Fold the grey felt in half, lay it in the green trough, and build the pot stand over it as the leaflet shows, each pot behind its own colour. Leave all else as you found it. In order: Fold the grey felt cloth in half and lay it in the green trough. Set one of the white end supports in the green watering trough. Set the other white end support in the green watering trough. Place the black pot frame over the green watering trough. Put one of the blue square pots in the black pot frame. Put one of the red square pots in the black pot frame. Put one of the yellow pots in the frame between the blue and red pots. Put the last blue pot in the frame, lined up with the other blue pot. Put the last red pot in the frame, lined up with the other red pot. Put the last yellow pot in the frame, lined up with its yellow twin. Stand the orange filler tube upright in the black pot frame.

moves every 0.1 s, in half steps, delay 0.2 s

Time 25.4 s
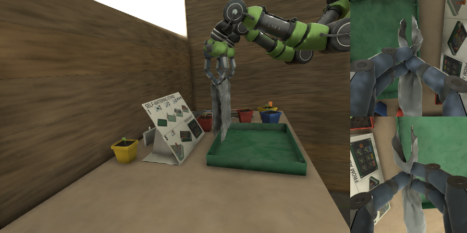C513 R563511497500600500593500463000t500492646i512510647m488509647e656491506 L539511438500600500415500553000t500505645i512495646m488493647e635484419

R504506502 L504506502
R503516504 L503516504
R502536505 L502536505
R502552508 L503550506
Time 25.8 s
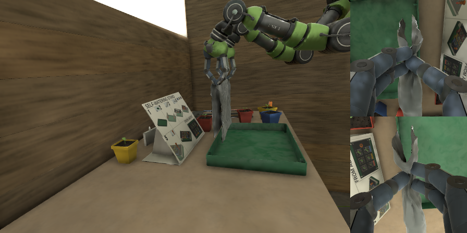C513 R563512497500600500593500463000t500492646i512510647m488509647e657491506 L539512438500600500415500553000t500505645i512495646m488493647e635484419

R505566507 L506566506
R513572505501500503500 L512572502501500503500
R526570498503500504500 L524570497502500505500
R540564490503500506500 L540566490502500508500
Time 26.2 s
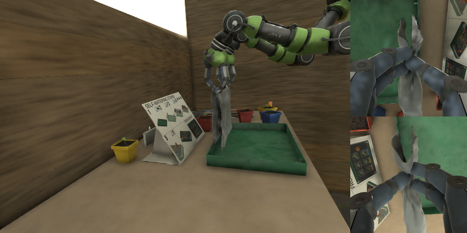C513 R563521498500600500593500463000t500492646i512510647m488509647e659493507 L539521439500600500415500553000t500505645i512495646m488493647e637486419

R552556483504500509500 L553556481504500509500
R563552477503500511500 L563552475503500511500
R566552475505500512500 L567550473505500512500
R568554475505502512500m500479490 L567554473505500512500
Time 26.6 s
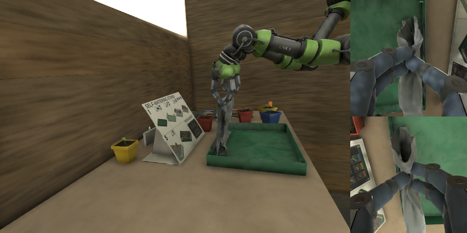C513 R569532496496600502593504463000t500492646i512510647m488509647e667500507 L545532437496600502415496553000t500505645i512495646m488493647e645494418

R566560475505500512500 L564558474505500512500t500477486
R563562475504500514500 L563562475505500512500
R563564475506500515500 L563562475504500514500
R563564475506500515500 L563564475506500515500
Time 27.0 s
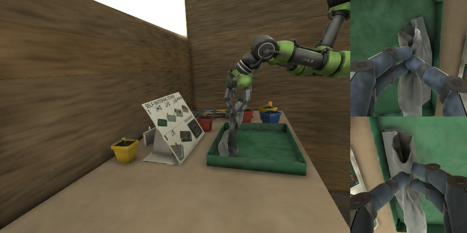C513 R580542491489599504592512463000t500492646i512509647m488509647e681508507 L556542432489599505416488553000t500505645i512495646m488493647e660505414

R563564475507500513500 L563562475506500515500
R563564477505500512500 L563564475505500512500
R561562476505500512500 L561562476505500512500
R560560478505500512500 L558560477503500511500
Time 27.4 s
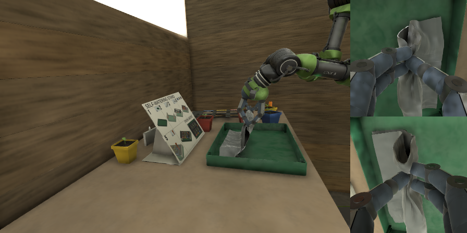C513 R590553487481598508591521464000t500492646i512509647m488509647e694514509 L566553428481598508417479552000t500505645i512495646m488494647e676513412

R556556480503500511500 L554556479503500511500
R553556481503500511500 L553554479504500509500
R551554482502500508500 L552554480504500509500
R549554481502500508500 L549554481504500509500
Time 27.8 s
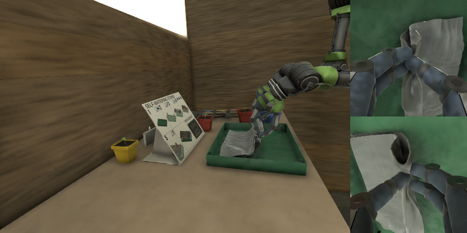C513 R600563483474596510589528464000t500492646i512509647m488509647e705517511 L576563424474596510419473552000t500505645i512495646m488494647e689517410

R548550483503500506500 L546550482
R544546483503500506500 L544546483502500505500
R536540488 L537538486
R528530490501500503500 L529532488501500503500
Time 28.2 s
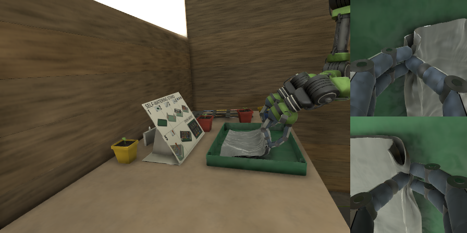C513 R609573480470594512588533465000t500492646i512509647m488508647e713518514 L584573421470595512420468551000t500505645i512495646m488494647e701519410

R519520494 L517520493501500503500
R514512496 L511512497
R507506499 L507504499
hold
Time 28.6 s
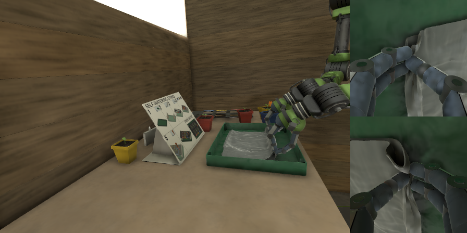C513 R612578478469594513587534465000t500492646i512509647m488508647e714518515 L588577419469594513421467551000t500505645i512495646m488494647e705519410

L503500499
R502498501
hold
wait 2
Rt500523487i500483492m500483492 L502496501t500481489i500515492m500516491
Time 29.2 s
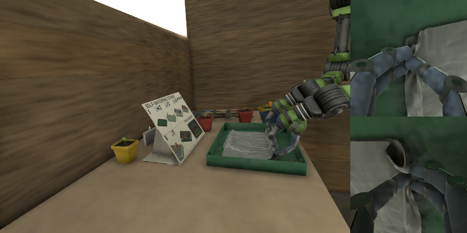C513 R612578478469594513587534465000t500492646i512509647m488508647e715518515 L588578419468594513421466551000t500505645i512495646m488494647e705519410

R502496501t500506494i500497496m500497496 Lt500497496i500500497m500502496
R502494501t500486499i500513499m500514499 L502494501t500515500i500488499m500485499
R502492501t500479500i500519500m500519500 L502494501t500522501i500482500m500481500
R502480501t500477501i500520501m500521501 L502486501t500525502i500477501m500478501
R501466503t500487501i500511501m500512501 L502476501t500515501i500484501m500487501
R498450517499502497500t500496500i500504500m500504500 L502458501t500506500i500492501m500495500
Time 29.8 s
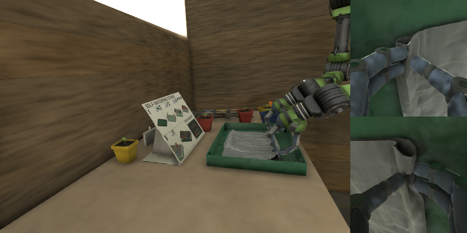C513 R612578478469594513587534465018t500483645i512518646m488517646e715518515 L588578419468594513421466551013t500515644i512487645m488484646e705519410

R494440533497506494500 L502444501
R485430558495508488500 L502424501
R478422579492510485500 L502410501
R471414600492512482500 L502396501
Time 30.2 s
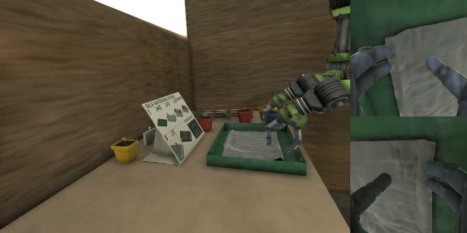C513 R612571480470595513587532464041t500470646i512528647m488529647e715518515 L588572419468594513421466551041t500530645i512472647m488472647e706519410

R466410613490514481500 L502392501
R463406623490514481500 L502396501
R463406628490514481500 L502406501
R463406630490514481500 L502424501
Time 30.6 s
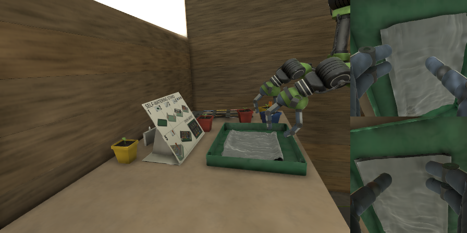C513 R607557495481598509587522457041t500470646i512528647m488528647e712518516 L588556419468594513421466551041t500529645i512472647m488472647e706519410

R462406632490514481500 L504440502
R462406632490514481500 L504460502
R463406630490514481500 L502474501
R465410627489514483500
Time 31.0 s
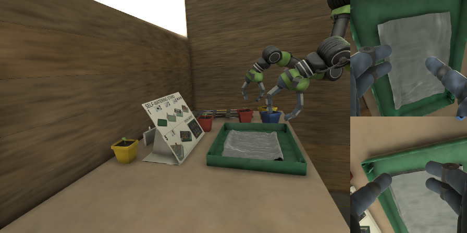C513 R601541517493600504585508448041t500470646i512528647m488528647e700516517 L588542419468594513421466551041t500529645i512472647m488472647e703519410

R466414621489512483500
R470422609490512485500 L503498499
R475432596492510486500
R481446576492508489500
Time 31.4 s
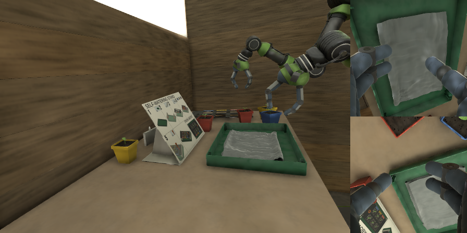C513 R594526539504600497581495442041t500470646i512528647m488528647e682510523 L588539419468594513421466551041t500529645i512472647m488472647e702519410

R486458559495506493500
R491470538496504495500
R495480522
hold
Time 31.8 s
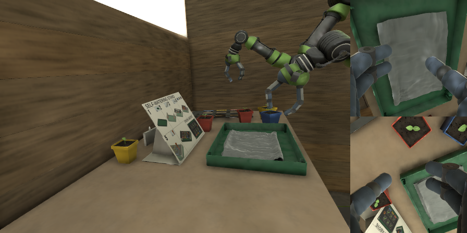C513 R590516553511599491577486438041t500470646i512528647m488528647e670503531 L588538419468594513421466551041t500529645i512472647m488472647e702519410

R501496503
hold
hold
hold
hold
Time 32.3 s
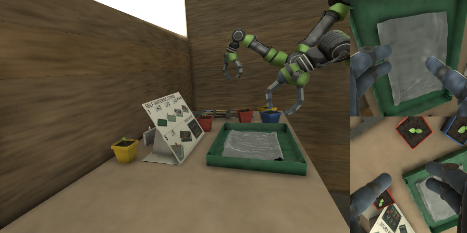C513 R589514556512599490576485437041t500470646i512528647m488528647e668501533 L588538419468594513421466551041t500529645i512472647m488472647e702519410

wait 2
B502500501
B507501503
R501500498 B514502506
B523503509
B530504513
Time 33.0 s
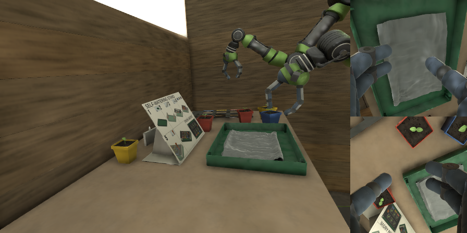C513 R587513555511599490577485438041t500470646i512528647m488528647e667501533 L588538418468594513421466551041t500529645i512472647m488472647e701519410

B537506516
B543507519
B548507520
B552507522
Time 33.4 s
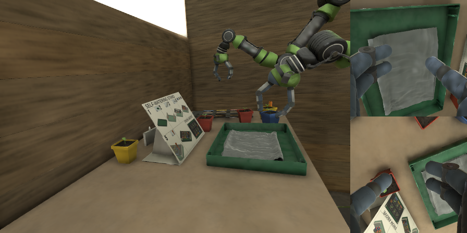C513 R570514549512599491579485441041t500470646i512528647m488528647e652501530 L576538412468594511419466548041t500529645i512472647m488472647e691519408

B555508524
B557509525
B558509525
B558509525
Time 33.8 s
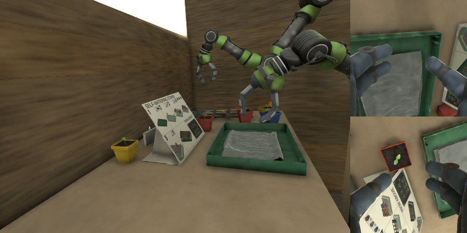C513 R543514537513599492583485446041t500470646i512528647m488528647e627501524 L557538401467594509416466542041t500529645i512472647m488472647e674519405

B556509524
B553508523
B550507522
B546507520
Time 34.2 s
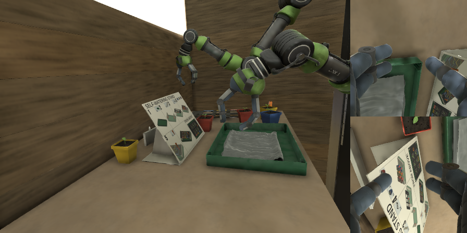C513 R513514522513599493586485452041t500470646i512528647m488528647e599501515 L538539388467594507413466536041t500529645i512472647m488472647e654519400

B540506517
B534505514
B527504512
R506496501 B520503509
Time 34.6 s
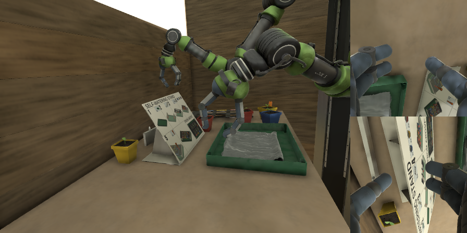C513 R490514508514599494589485457041t500470646i512528647m488528647e573501505 L522539375466594505411466531041t500529645i512472647m488472647e636519394

B512502505
hold
hold
hold
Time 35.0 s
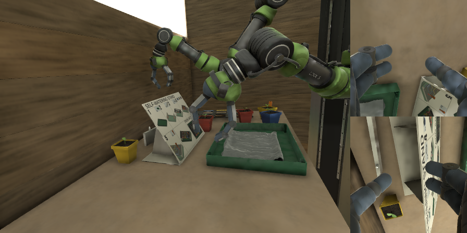C513 R484514504514599494590485459041t500470646i512528647m488528647e566501502 L518539371466594504410466529041t500529645i512472647m488472647e631519392

hold
hold
hold
hold
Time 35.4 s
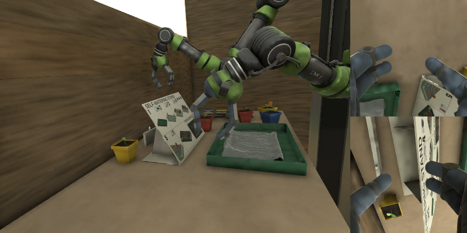C513 R484514504514599494590485459041t500470646i512528647m488528647e566501502 L519538372466594504411466529041t500529645i512472647m488472647e631519391

hold
hold
R501500503
R497506505
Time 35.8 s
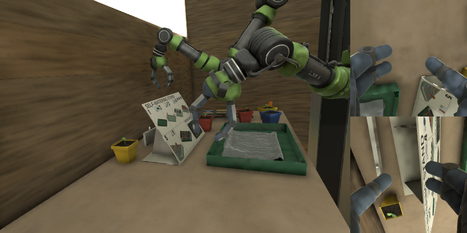C513 R484514504514599494590485459041t500470646i512528647m488528647e566501502 L518538372466594504410466529041t500529645i512472647m488472647e631519391

R489518512499500497500
R481532519
R470550529498500495500
R464564537498500495500
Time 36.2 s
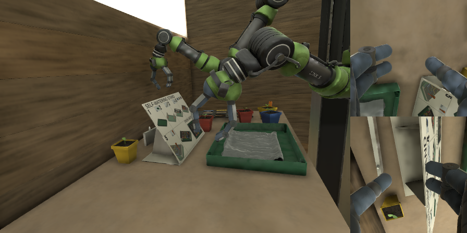C513 R482516505515599493590484459041t500470646i512528647m488528647e565500502 L518538371466594504410466529041t500529645i512472647m488472647e631519391

R463586543498502495500
R465604547497504494500
R473620545497506494500
R481624544495508493500
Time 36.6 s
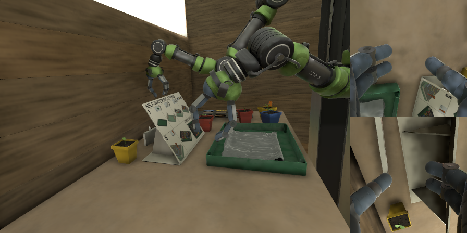C513 R476530512519598492589480458041t500470646i512528647m488528647e563498506 L518538372466594504410466529041t500529645i512472647m488472647e631519391

R489616537496508495500
R493600530496508495500
R497580521
R500562513498504499500
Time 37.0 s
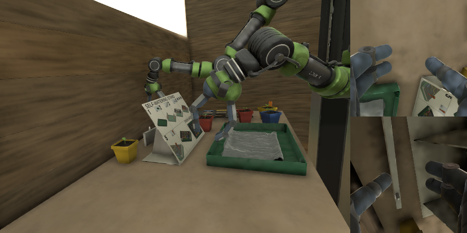C513 R473548518523597489586475456041t500470646i512528647m488528647e562497508 L518538372466594504410466529041t500529645i512472647m488472647e631519391

R500542509498504499500
R500524504
R501510503
hold
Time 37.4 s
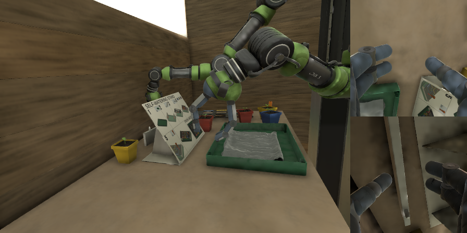C513 R472559521524596486584472454041t500470646i512528647m488528647e559495510 L518538372466594504410466529041t500529645i512472647m488472647e631519391

hold
hold
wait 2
R503508499t500505500i500496500m500496500
R503520499i500495500m500495500
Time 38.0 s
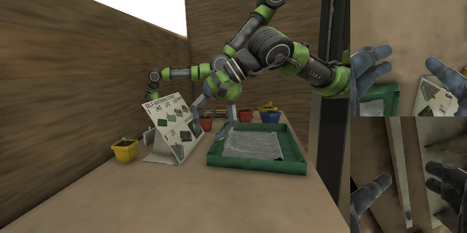C513 R472560521524596486584472453041t500470646i512528647m488528647e559495510 L518538372466594504410466529041t500529645i512472647m488472647e631519391

R503540499t500505500i500495500m500495500
R501554498t500503499i500498499
R501560498t500510497i500493498m500493498
R501554498t500503499i500498499m500498499
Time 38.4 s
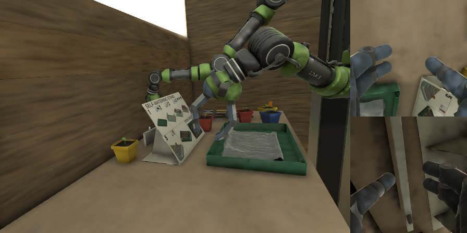C513 R472563521524596486584472454032t500475646i512524647m488524647e559495510 L518538372466594504410466529041t500529645i512472647m488472647e631519391

R503538499t500507498i500495499m500495498
R503524499t500496502i500502501m500502501
hold
hold
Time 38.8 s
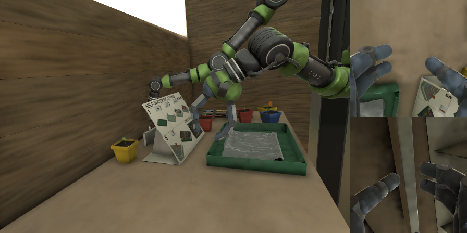C513 R472573521524596486584472454021t500482644i512520645m488519645e557492510 L518538372466594504410466529041t500529645i512472647m488472647e631519391

Ri500501501
R503498499t500499500
hold
Rt500505500i500496500m500496500
Ri500495500m500495500
R502496501t500505500i500495500
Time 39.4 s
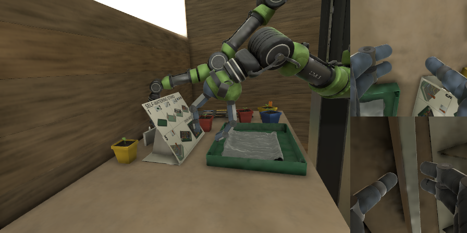C513 R472574521524596486584472453028t500477646i512522647m488522646e556492510 L518538372466594504410466529041t500529645i512472647m488472647e631519391

R502494501t500506500i500495500m500495500
Rt500506500i500495500m500495500
R503494499t500505500i500495500m500495500
Rt500501500i500495500m500495500
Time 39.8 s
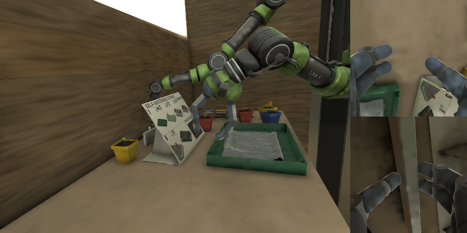C513 R472574521524596486584473453015t500484646i512516647m488516647e556492511 L518538372466594504410466529041t500529645i512472647m488472647e631519391

R503494499t500506497i500496498m500496498
Rt500515493i500490496m500490496
Rt500523488i500485493m500485493
Rt500523488i500484493m500484493
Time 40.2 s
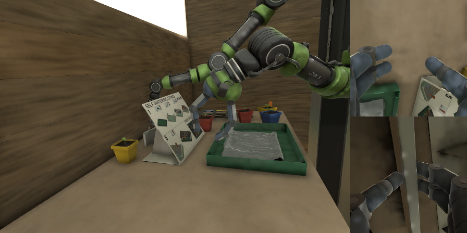C513 R472574521524596486584472453012t500485646i512514647m488514647e556492510 L518538372466594504410466529041t500529645i512472647m488472647e631519391

R503494499i500483492m500483492
R503488499t500522488i500482492
R504474502502502501500
R504456505502504501500
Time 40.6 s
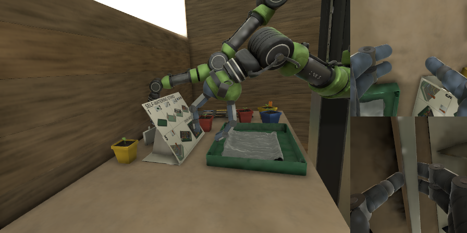C513 R472573521524596486584472453008t500488645i512513646m488513646e556492510 L518538372466594504410466529041t500529645i512472647m488472647e631519391

R510438510504512502500
R515424519503520504500
R520408534504530505500
R525396550505536503500
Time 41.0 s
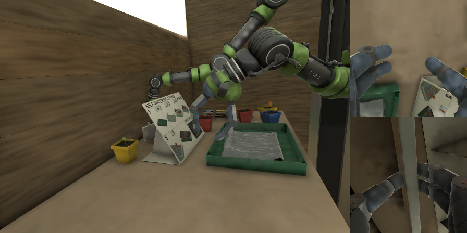C513 R473564522522597487582474448008t500488644i512513646m488513646e560496510 L518538372466594504410466529041t500529645i512472647m488472647e631519391

R536386567506544501500
R549386581504548500500
R570396588504550500500
R590410590504550500500
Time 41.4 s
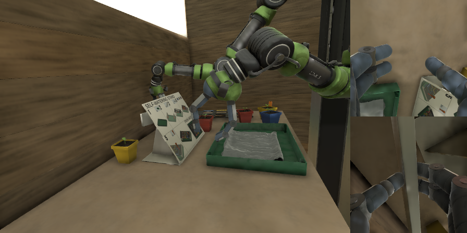C513 R476549531517597485570478432008t500488644i512513646m488513646e564498512 L518538372466594504410466529041t500529645i512472647m488472647e631519391

R614430576504550500500
R634450555506550501500
R651470528508546502500
R659486505510544503500
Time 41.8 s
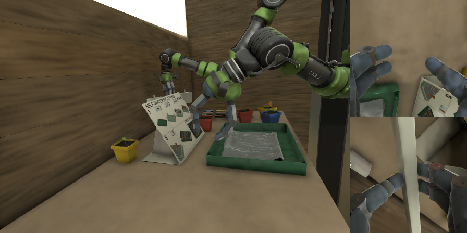C513 R491534545511598483547480414008t500488644i512513646m488513646e571503517 L518538372466594504410466529041t500529645i512472647m488472647e631519391

R662498486510540503500
R663506472510536503500
R659510463508532502500
R655516454507530504500
